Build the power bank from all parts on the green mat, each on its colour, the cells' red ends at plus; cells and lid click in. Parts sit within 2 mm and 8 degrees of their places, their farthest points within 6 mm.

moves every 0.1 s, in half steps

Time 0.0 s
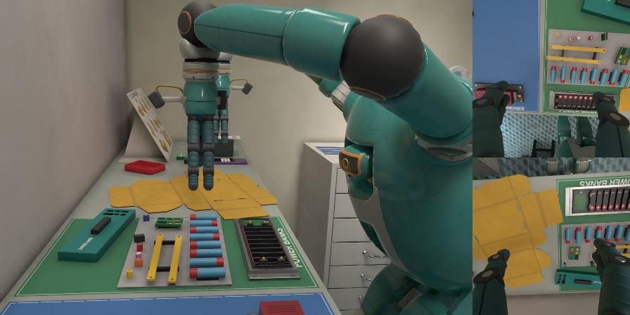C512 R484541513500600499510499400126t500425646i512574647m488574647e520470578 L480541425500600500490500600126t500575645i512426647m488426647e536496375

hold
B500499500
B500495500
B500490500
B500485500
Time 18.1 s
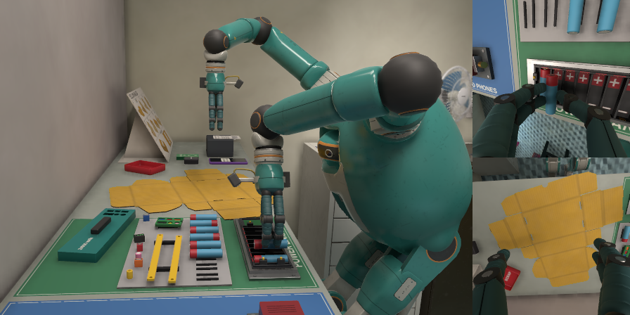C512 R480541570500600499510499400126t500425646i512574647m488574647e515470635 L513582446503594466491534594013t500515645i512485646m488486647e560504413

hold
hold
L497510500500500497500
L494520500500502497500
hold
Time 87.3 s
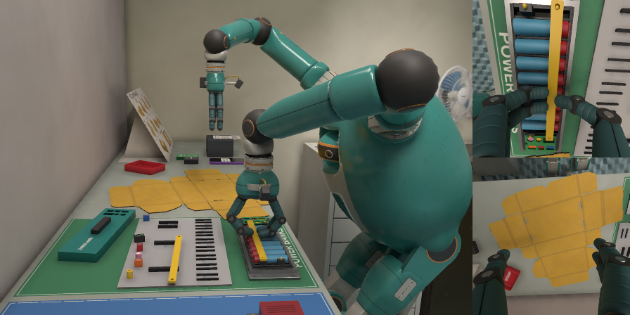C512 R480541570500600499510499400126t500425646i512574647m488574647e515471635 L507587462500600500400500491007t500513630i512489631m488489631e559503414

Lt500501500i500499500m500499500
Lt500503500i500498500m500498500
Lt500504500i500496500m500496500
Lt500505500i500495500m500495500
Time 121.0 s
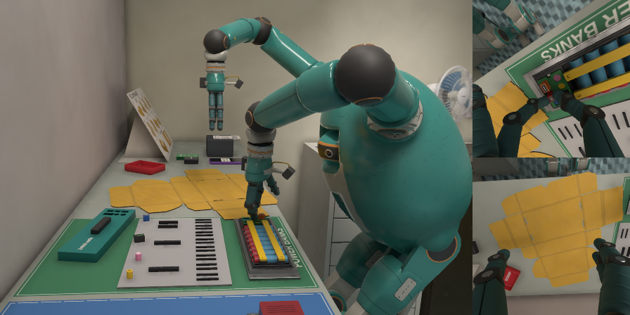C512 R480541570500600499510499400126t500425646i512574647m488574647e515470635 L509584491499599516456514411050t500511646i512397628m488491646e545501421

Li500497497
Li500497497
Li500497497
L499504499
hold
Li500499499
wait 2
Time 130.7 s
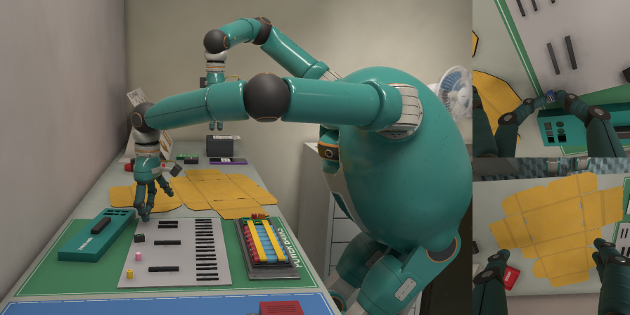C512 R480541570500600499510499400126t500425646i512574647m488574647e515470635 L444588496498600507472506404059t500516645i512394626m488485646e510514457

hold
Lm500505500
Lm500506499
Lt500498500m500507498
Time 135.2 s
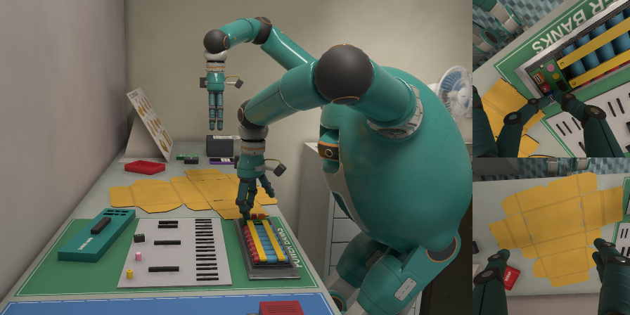C512 R480541570500600499510499400126t500425646i512574647m488574647e515470635 L505584491498600505451503413051t500511646i512394626m488492646e538502425

hold
hold
Lt500505499m500496499
hold
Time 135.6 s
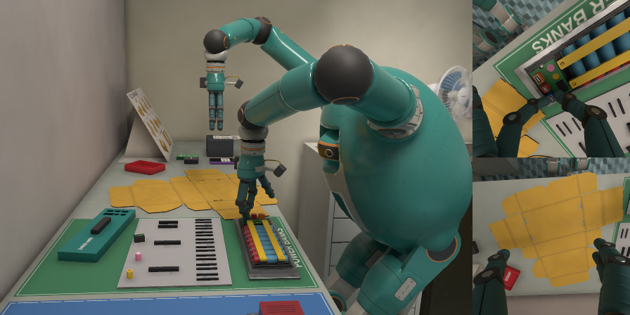C512 R480541570500600499510499400126t500425646i512574647m488574647e515470635 L505584491498600505451503413053t500513645i512394626m488491646e538502425

Lt500505499
Lt500506499m500496499
Lt500506499m500495500
Lt500507500m500494501
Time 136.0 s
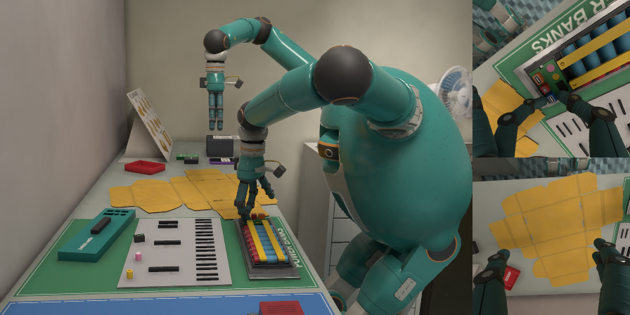C512 R480541570500600499510499400126t500425646i512574647m488574647e515470635 L505585491498600505451503413061t500519643i512394626m488486645e538502425

Lt500506502m500492502
Lt500503502
Lt500502503
hold
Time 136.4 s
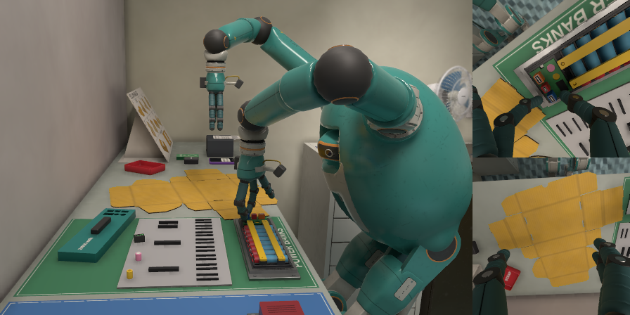C512 R480541570500600499510499400126t500425646i512574647m488574647e515470635 L505584491498600505451503413067t500521645i512394626m488479647e538502425

Lt500503503
Lt500504502
L500502500t500505502i500502502
L500498500500500500500t500506501e500492503
L499490499t500506499
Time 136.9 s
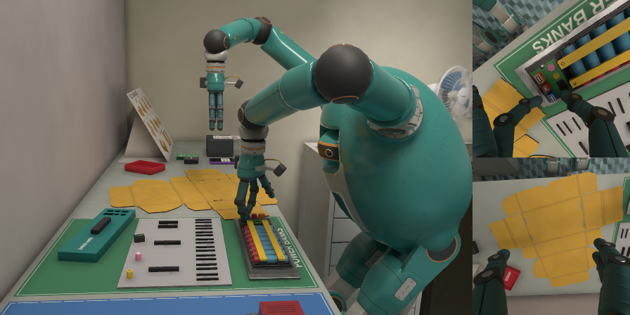C512 R480541570500600499510499400126t500425646i512574647m488574647e515470635 L505584492498600504451503413069t500524647i512395627m488479647e538501426

L499482499500500497500t500503498
L500480503501500496500t500498498
L504488516502500493500t500496499
L507494530502500493500t500496500
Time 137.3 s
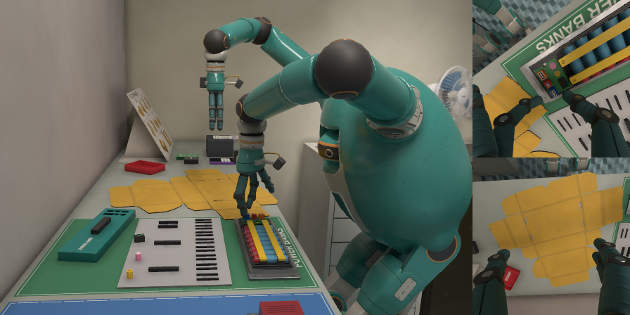C512 R480541570500600499510499400126t500425646i512574647m488574647e515470635 L505581493501600505451505413070t500525645i512396628m488479647e537500426

L504500527501500496500
L503506514
L503508503
L501508499
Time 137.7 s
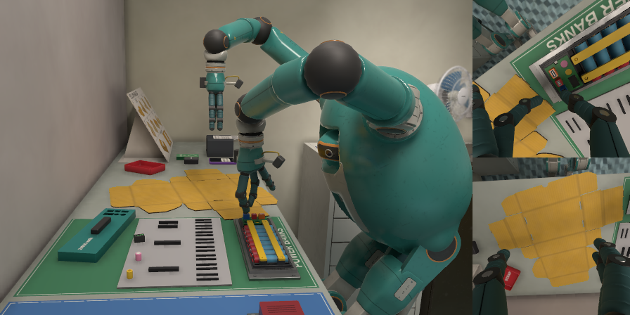C512 R480541570500600499510499400126t500425646i512574647m488574647e515470635 L506581497503600506452506413067t500522645i512396628m488479647e534500428

L500510497
L500512497t500499500
hold
L501510499
Lt500501501
Lt500503502
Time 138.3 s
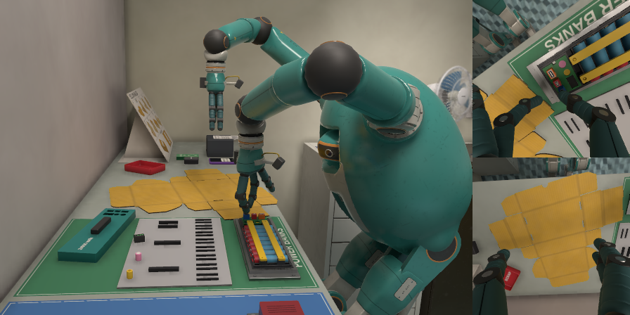C512 R480541570500600499510499400126t500425646i512574647m488574647e515470635 L505582496502600505452506413065t500519644i512396628m488479647e534500428

L503508500t500504503
L503500500t500506503
L499492499t500507503
L480490488501508499500t500507502
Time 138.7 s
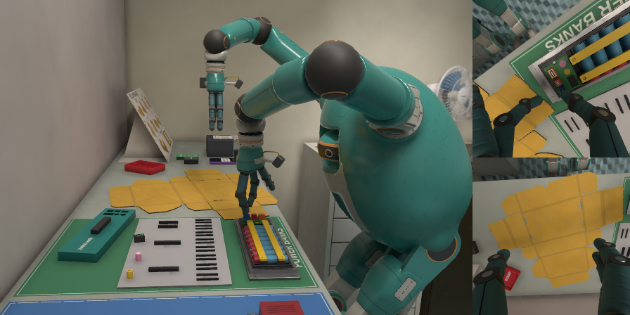C512 R480541570500600499510499400126t500425646i512574647m488574647e515470635 L505580496503600505451506413070t500525647i512396628m488479647e535500428

L458490477501520499500t500502500
L434494464500532500500t500498499
L414498455499540501500t500496498e487502510
L406500449499544501500
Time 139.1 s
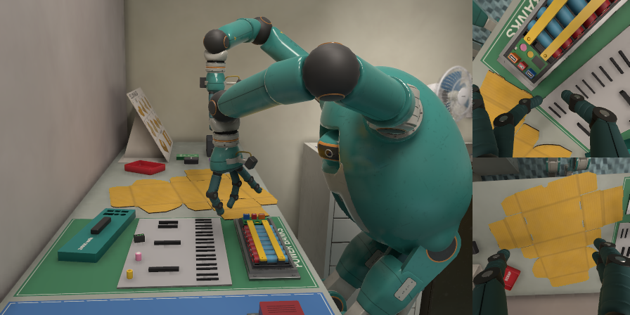C512 R480541570500600499510499400126t500425646i512574647m488574647e515470635 L489579487504600505430506428069t500524646i512396628m488479647e534501429

L406500449500544503500
L407502451500544503500
L404500451500544503500
L404500451499544504500
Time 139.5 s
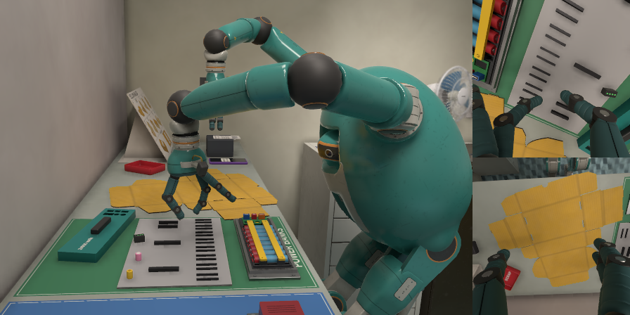C512 R480541570500600499510499400126t500425646i512574647m488574647e515470635 L468579476505600504411506455068t500523645i512396628m488479647e528505433

L406502449499546504500
L406504449500546503500
L409510452500542503500
L433518465499530504500
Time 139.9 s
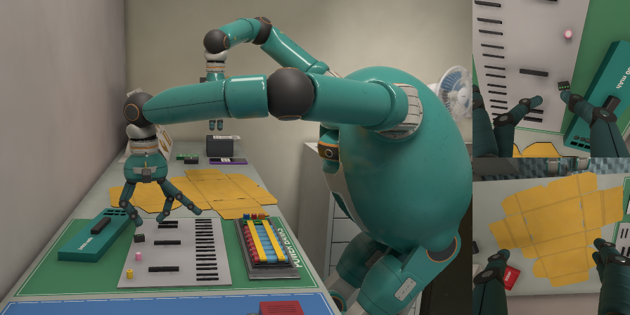C512 R480541570500600499510499400126t500425646i512574647m488574647e515470635 L448581466504600503401505486068t500523645i512396628m488479647e518511443

L459524478497520503500
L480516491
L494506497
hold
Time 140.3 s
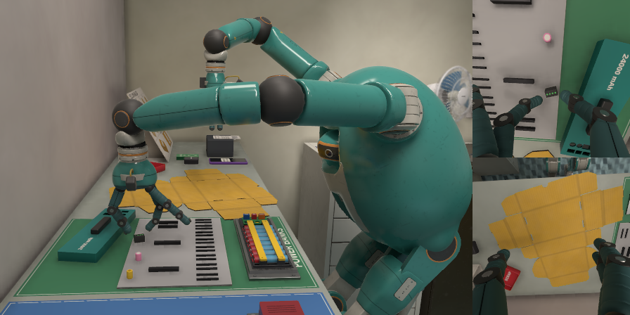C512 R480541570500600499510499400126t500425646i512574647m488574647e515470635 L444584464504600502400504492068t500523645i512396628m488479647e515515447

hold
hold
L499506501500502500500i500498498
L499514501
L501518501
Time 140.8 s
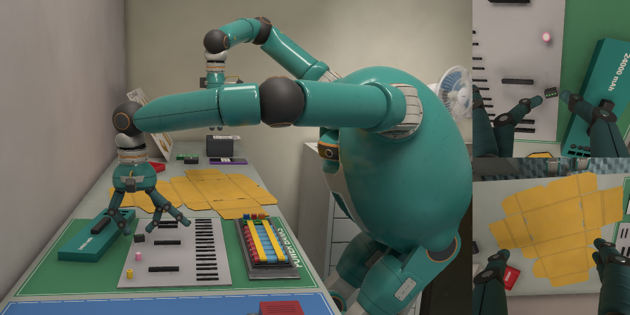C512 R480541570500600499510499400126t500425646i512574647m488574647e515470635 L444585464503600502400504493068t500523645i512395627m488479647e515516447

L500514500
L500510500
L500508500
hold
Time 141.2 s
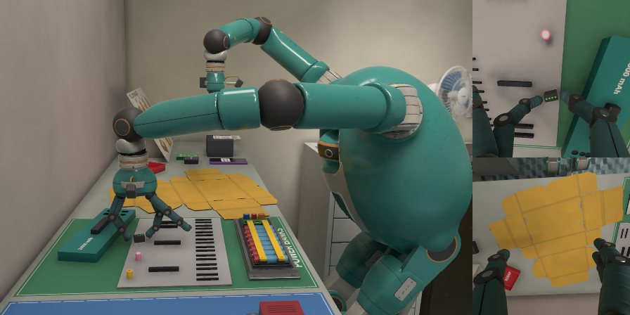C512 R480541570500600499510499400126t500425646i512574647m488574647e515470635 L444588464503600502400504493068t500523645i512395627m488479647e515517447

hold
hold
Lt500495500m500505500
hold
hold
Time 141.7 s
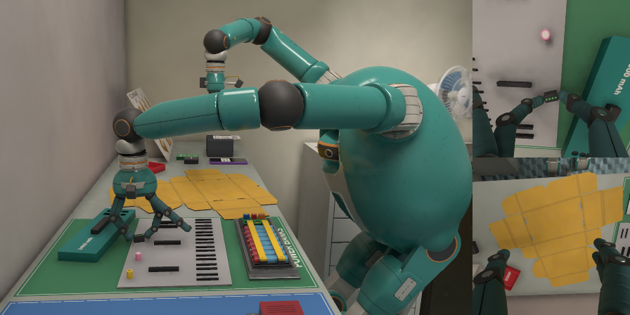C512 R480541570500600499510499400126t500425646i512574647m488574647e515470635 L444588464503600502400504493063t500519645i512395627m488483647e515517447

Lm500505500
Lt500498500m500505500
Lt500496499
Lt500494499m500506500
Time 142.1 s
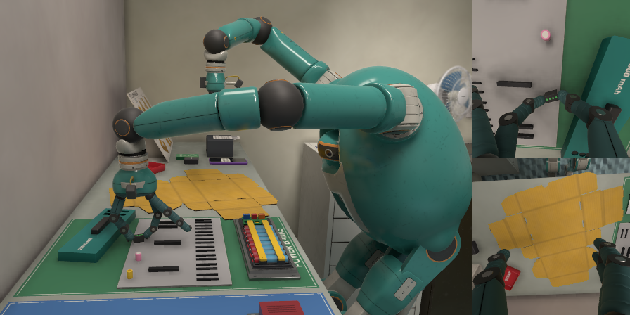C512 R480541570500600499510499400126t500425646i512574647m488574647e515470635 L444588464503600502400504493061t500518646i512395627m488484648e515517447

Lt500492498m500507499
Lt500492498m500508498
Lt500493497m500509497
hold
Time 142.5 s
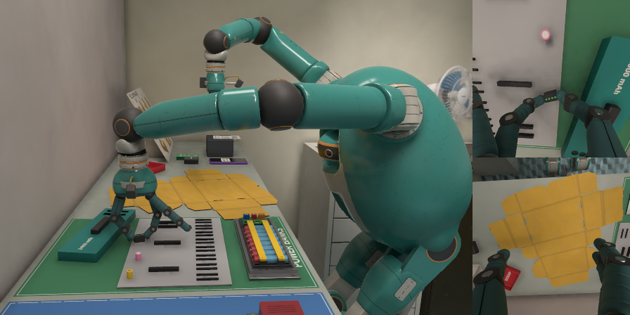C512 R480541570500600499510499400126t500425646i512574647m488574647e515470635 L444588464503600502400504493059t500516645i512395627m488484648e515517447

hold
hold
L500498500
L500492500
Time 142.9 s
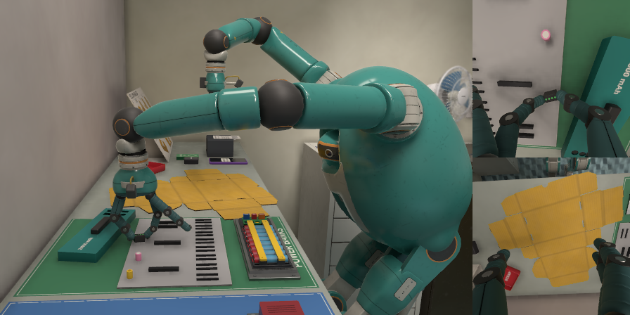C512 R480541570500600499510499400126t500425646i512574647m488574647e515470635 L444587464504600502400504493059t500516645i512395627m488484648e515517447

L500482500
L501474501501502501500
L514470506500504500500
L532468513500506500500e520466475
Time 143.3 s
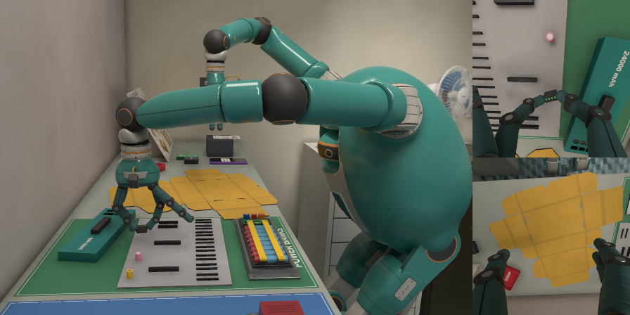C512 R480541570500600499510499400126t500425646i512574647m488574647e515470635 L447582465503600502400503495059t500516645i512395627m488484648e516514445

L562476523500510500500
L590484535501514499500
L607494541501518499500
L611496545500520500500
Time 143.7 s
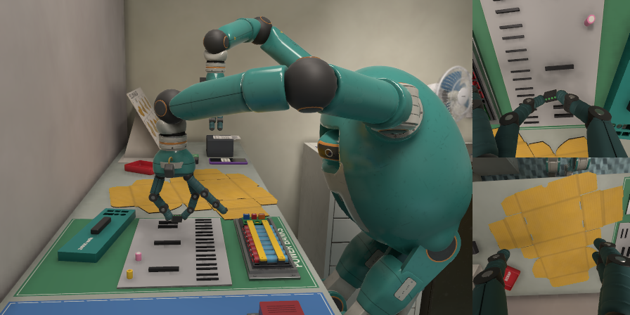C512 R480541570500600499510499400126t500425646i512574647m488574647e515470635 L467579473503600501400503506059t500516645i512395627m488484648e526507434

L614498545499520499500
L614500545500518497500e541480471
L614502545500518497500
L614500545500520497500
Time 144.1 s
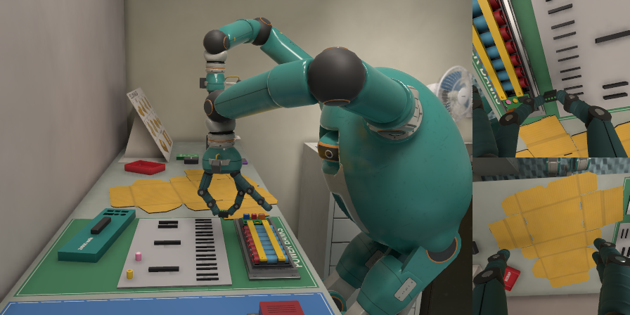C512 R480541570500600499510499400126t500425646i512574647m488574647e515471635 L492579482503600500402504520059t500516645i512395627m488484648e536503427

L593500538501516499500
L568506526501512499500
L537506515
hold
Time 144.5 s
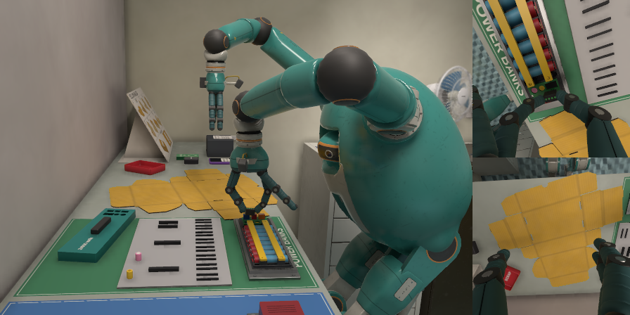C512 R480541570500600499510499400126t500425646i512574647m488574647e515471635 L505580487504600500404504528059t500516645i512395627m488484648e539502424

hold
L496506493500502492500
L495510486500502486500
L497514489500500489500
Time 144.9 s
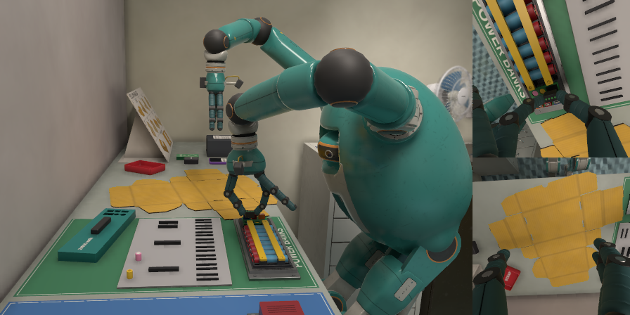C512 R480541570500600499510499400126t500425646i512574647m488574647e515471635 L504581485510599500405510528059t500516645i512395627m488484648e538503425

L499514496
L499510499
L500506500
L500504500
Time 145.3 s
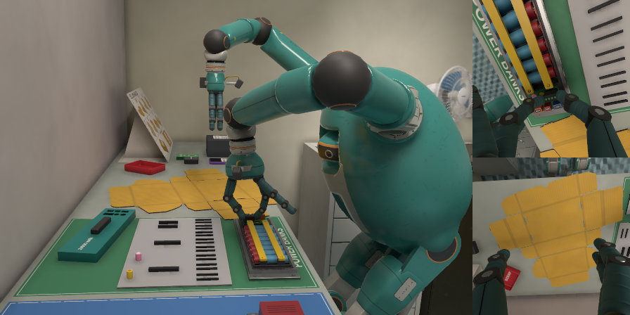C512 R480541570500600499510499400126t500425646i512574647m488574647e515471635 L504583485511599500405511528059t500516645i512395627m488484648e537504425

hold
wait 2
L500502500
L499504499497502500500
L499506499
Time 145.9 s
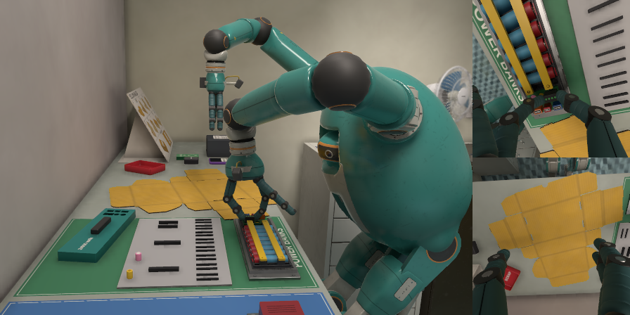C512 R480541570500600499510499400126t500425646i512574647m488574647e515471635 L504584485511599499405511529059t500516645i512395627m488484648e537504425

L500506500500500500500
L500506500
hold
hold
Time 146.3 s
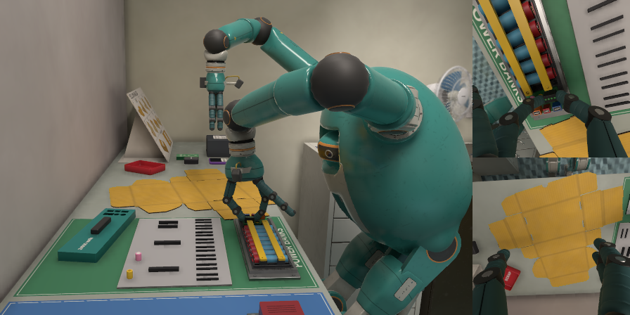C512 R480541570500600499510499400126t500425646i512574647m488574647e515471635 L504584485511599499405511529059t500515645i512395627m488483648e537505425

Lt500506500m500497500
Lt500507500m500496500
Lt500507500m500495500
Lm500497500
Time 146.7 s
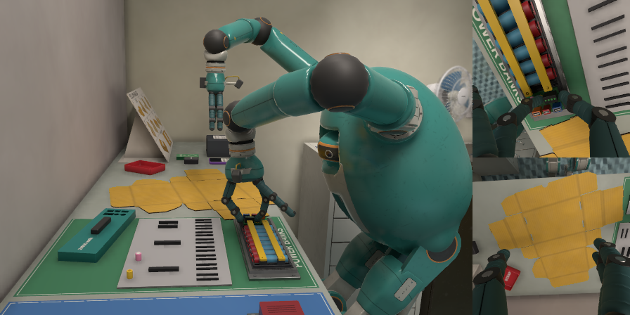C512 R480541570500600499510499400126t500425646i512574647m488574647e515471635 L504585485511599499405511529066t500521645i512395627m488480649e537505425

Lt500500501m500500499
Lt500498501
Lm500502499
Lm500501499
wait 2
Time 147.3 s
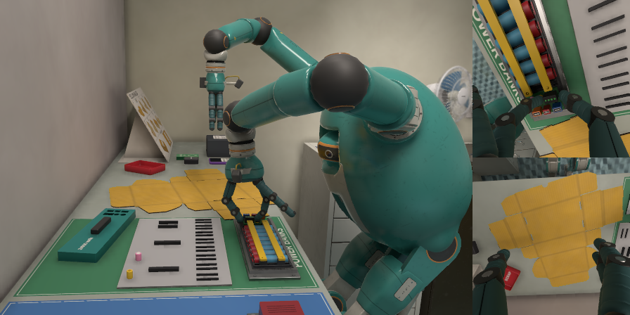C512 R480541570500600499510499400126t500425646i512574647m488574647e515471635 L504585485511599499405511529065t500520645i512395627m488481647e537505425

L500492500i500501501e500492503
L497484500e501484504
L497480500499500501500e501484504
L503482500499500504500i500501501e509496494
